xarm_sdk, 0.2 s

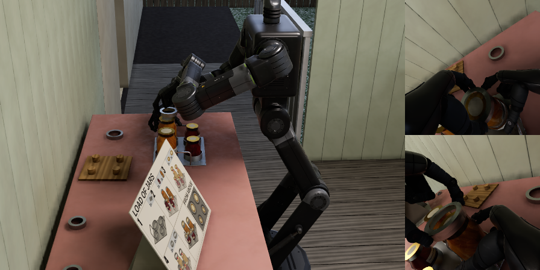R 387 -83 77, -34 85 -41, 93 37 0, 94, tips 15 -8 124, 23 101 126, 6 101 125, -10 41 66, -21 39 60. L 381 -71 151, 0 0 -100, -98 -19 0, 65, tips 16 -6 124, 24 -85 125, 6 -86 125, -10 -43 56, -22 -42 51. Base. Camera 354 1930 1026, -5 -90 -44, -100 5 1
right.set_servo_cartesian([387.1, -83.4, 77.4, -180.0, -65.8, 112.0])
right.set_gripper_position(833)
right.move_thumb(14.7, -7.7, 124.2)
right.move_index(23.2, 101.5, 125.7)
right.move_middle(6.5, 101.3, 125.3)
right.move_ring(-10.2, 40.6, 66.4)
right.move_little(-21.1, 38.9, 59.7)
left.set_servo_cartesian([381.4, -71.3, 151.4, -179.8, 0.1, -79.2])
left.set_gripper_position(574)
left.move_thumb(16.1, -5.6, 124.5)
left.move_index(24.0, -85.2, 125.2)
left.move_middle(6.5, -85.6, 125.2)
left.move_ring(-10.1, -43.3, 55.8)
left.move_little(-22.0, -41.8, 50.8)
base.move(0.0, 0.0, 0.0)

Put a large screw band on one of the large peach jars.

right.set_servo_cartesian([384.6, -77.6, 76.3, -179.9, -65.8, 111.9])
right.move_thumb(14.7, -7.9, 124.8)
right.move_index(23.3, 101.5, 125.9)
right.move_middle(6.5, 101.0, 125.3)
right.move_little(-21.3, 39.5, 58.9)
left.set_servo_cartesian([381.2, -71.3, 135.3, -179.8, -0.1, -79.3])
left.set_gripper_position(442)
left.move_thumb(17.9, -39.7, 119.4)
left.move_index(22.1, -66.2, 123.3)
left.move_middle(6.5, -68.6, 122.2)
left.move_ring(-10.3, -43.6, 55.6)
left.move_little(-21.5, -41.6, 51.2)
base.move(0.0, -0.1, 0.0)
